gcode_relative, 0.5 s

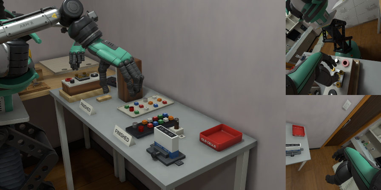R 262 -479 343, 1 -1 -100, 77 -63 1, 60, tips 15 9 124, 21 84 125, 4 84 125, -12 85 122, -27 87 109. L 396 378 152, 0 0 -100, 63 78 0, 24, tips 15 -27 124, 24 -67 125, 6 -67 125, -10 -41 66, -22 -40 59. Base. Camera -43 -1186 645, 43 82 -39, 88 -47 -3

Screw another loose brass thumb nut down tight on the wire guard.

T1 G91 G1 X0.0 Y0.0 Z0.0 A0.0 B0.0 C0.0 S60.5
T2 G91 G1 X0.3 Y-33.6 Z-2.7 A0.0 B0.0 C32.3 S24.7
